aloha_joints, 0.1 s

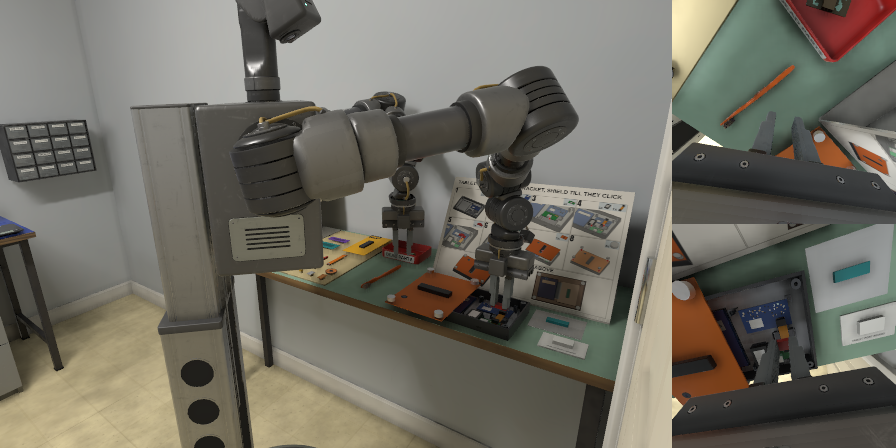R joints 102 -2 -128 86 -53 14 -44, 529 -40 852, 0 0 -100, 68 -74 0, 15. L joints 99 34 -114 133 -71 -7 84, 384 231 882, 0 0 -100, 98 -20 0, 24. Torso joints 722. Base. Camera 83 -805 1299, 11 95 -30, 99 -13 -4
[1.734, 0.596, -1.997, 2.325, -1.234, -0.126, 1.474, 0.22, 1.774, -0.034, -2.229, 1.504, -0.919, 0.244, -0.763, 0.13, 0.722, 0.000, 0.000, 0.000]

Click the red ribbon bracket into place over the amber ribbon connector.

[1.738, 0.596, -1.996, 2.330, -1.235, -0.123, 1.478, 0.22, 1.764, -0.029, -2.221, 1.503, -0.927, 0.236, -0.770, 0.00, 0.720, 0.000, 0.000, 0.000]
